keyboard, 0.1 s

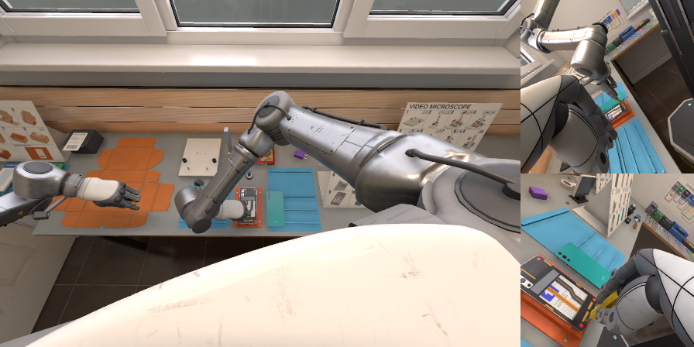R -83 723 232, 6 100 2, 99 -6 8, 4, tips 17 42 133, 26 62 135, 7 62 135, -11 36 73. L -407 597 217, 30 95 0, -95 30 0, 0, tips 23 -48 87, 19 -50 134, 6 -47 80, -11 -44 71. Base. Head -18 60. Camera 837, 0 87 50, 100 0 0

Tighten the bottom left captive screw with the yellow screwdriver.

R> f2 x4
